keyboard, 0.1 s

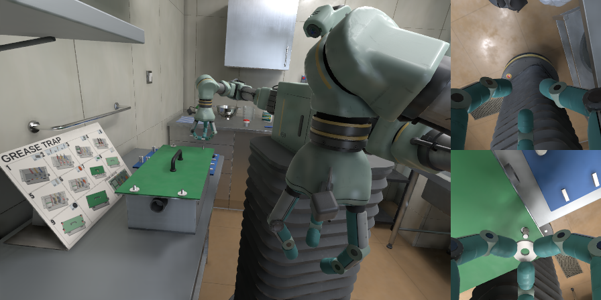R -80 293 1001, 0 100 0, 89 0 46, 19, tips 0 -18 133, 16 8 132, -15 9 132. L 130 216 247, 0 100 0, -100 0 -6, 34, tips 0 25 147, 21 -13 146, -22 -13 147. Base. Camera 492, 2 32 95, 100 -7 0

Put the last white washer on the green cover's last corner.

R> x15
